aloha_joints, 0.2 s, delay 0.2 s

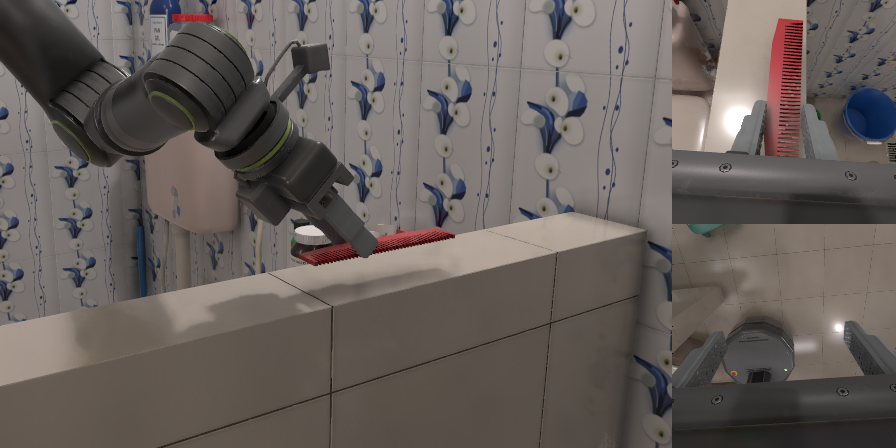R joints 48 11 68 13 -115 8, 641 -234 1099, 0 0 -100, 0 -100 0, 110. L joints 11 36 95 -9 -104 -97, 460 565 1051, 2 70 -72, 100 -3 0, 32. Torso joints 916. Camera 1009 156 1244, -79 56 -26, 58 82 1
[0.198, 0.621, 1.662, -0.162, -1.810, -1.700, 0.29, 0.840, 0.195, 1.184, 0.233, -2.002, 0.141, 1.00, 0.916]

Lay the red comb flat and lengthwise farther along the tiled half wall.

[0.172, 0.386, 1.806, -0.417, -1.926, -1.768, 0.25, 0.841, 0.193, 1.184, 0.232, -2.002, 0.141, 1.00, 0.916]
